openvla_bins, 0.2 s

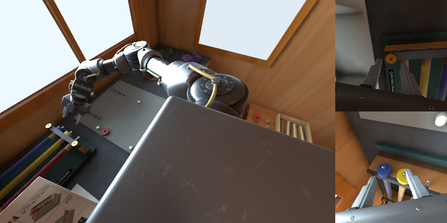R -496 36 674, -56 72 42, 83 52 21, 58. L -598 360 395, 0 61 79, -70 -57 44, 37. Base. Head -64 53. Camera 704, 0 -61 -80

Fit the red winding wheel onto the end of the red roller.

139 132 128 157 127 123 134 128 128 128 128 128 128 86 128 128 128 128 128
